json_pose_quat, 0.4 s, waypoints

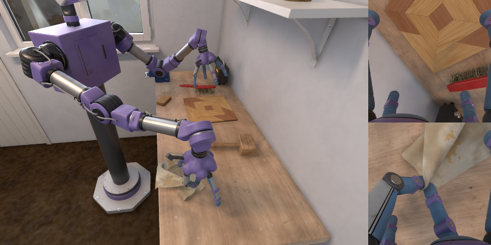R 792 -315 69, 0 1 -100, 49 87 1, 0, tips 0 -18 179, 115 0 177, 0 -2 178, -116 0 177. L 646 379 189, 36 -10 -93, -78 -59 -24, 195, tips 0 110 179, 110 0 179, 0 -110 179, -110 0 179. Camera 906 -767 754, -28 73 -63, 93 37 1
{"right": {"position": [0.792, -0.315, 0.069], "rotation": [0.000, 0.254, 0.967, 0.005], "gripper": 0.000, "thumb": [0.000, -0.018, 0.179], "index": [0.115, 0.000, 0.177], "middle": [0.000, -0.002, 0.178], "ring": [-0.116, 0.000, 0.177]}, "left": {"position": [0.646, 0.379, 0.189], "rotation": [0.040, -0.871, 0.453, -0.183], "gripper": 0.195, "thumb": [0.000, 0.110, 0.179], "index": [0.110, 0.000, 0.179], "middle": [0.000, -0.110, 0.179], "ring": [-0.110, 0.000, 0.179]}}

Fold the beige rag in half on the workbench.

{"right": {"position": [0.806, -0.299, 0.036], "rotation": [0.023, 0.242, 0.970, 0.004], "thumb": [0.000, 0.008, 0.162], "middle": [0.000, -0.039, 0.149]}, "left": {"position": [0.645, 0.379, 0.189], "rotation": [0.039, -0.871, 0.454, -0.184]}}
